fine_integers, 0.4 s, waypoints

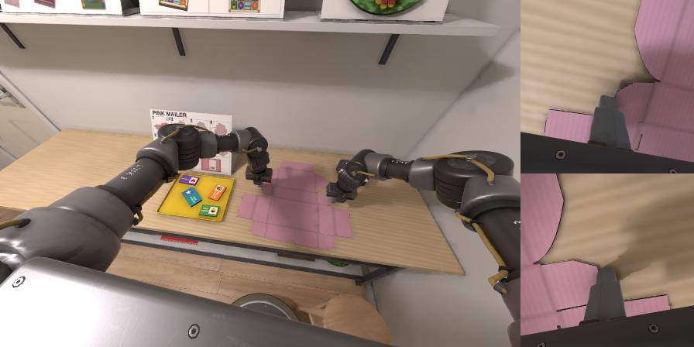R 623 -236 14, 17 -1 -98, -1 -100 1, 0. L 622 112 45, 17 -2 -98, 0 -100 2, 0. Base. Head 11 49. Camera 126 14 701, 65 13 -75, 19 -98 0
62301,-23552,1360,31178,-100,2744,0,62230,11222,4529,31054,-34,2703,0,0,0,0,1959,8502

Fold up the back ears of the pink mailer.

62321,-22978,1372,31298,-57,2741,127,62234,5976,5890,27945,-469,2464,39,-6,0,0,1955,8502
